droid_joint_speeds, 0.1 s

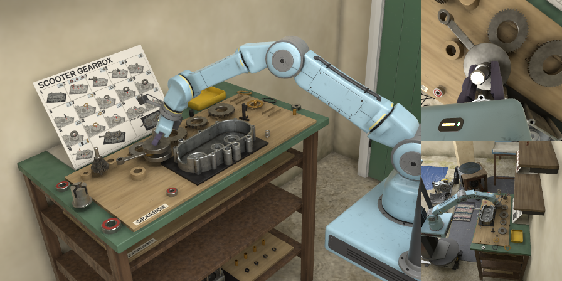R joints -16 54 12 64 -4 38 143, 741 318 92, 38 38 -84, 70 -71 0, 24. Torso joints 464. Camera -407 1078 847, 66 -56 -50, -68 -73 -8

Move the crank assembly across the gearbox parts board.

[-0.04, 0.06, -0.04, -0.06, -0.02, 0.02, 0.01, 0.47, 0.001]
